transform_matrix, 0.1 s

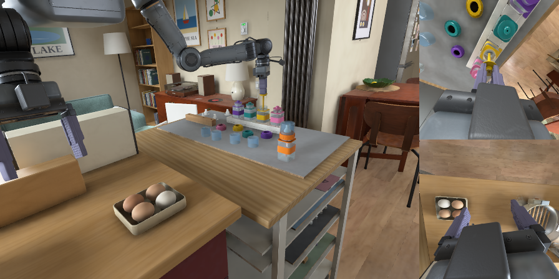R 385 -342 279, 33 -9 -94, -2 -100 9, 94. L 372 660 197, 3 0 -100, -14 99 0, 15. Base. Camera 805 -491 436, -52 77 -37, 84 53 -7
right matrix: 0.944 -0.016 0.330 0.385 0.015 -0.996 -0.092 -0.342 0.330 0.091 -0.939 0.279; gripper: 0.094
left matrix: -0.990 -0.136 0.026 0.372 -0.136 0.991 0.001 0.660 -0.026 -0.003 -1.000 0.197; gripper: 0.015
base: 0.000 0.000 0.000

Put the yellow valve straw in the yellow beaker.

left matrix: -0.991 -0.134 0.030 0.372 -0.134 0.991 0.004 0.660 -0.031 -0.001 -1.000 0.160; gripper: 0.011
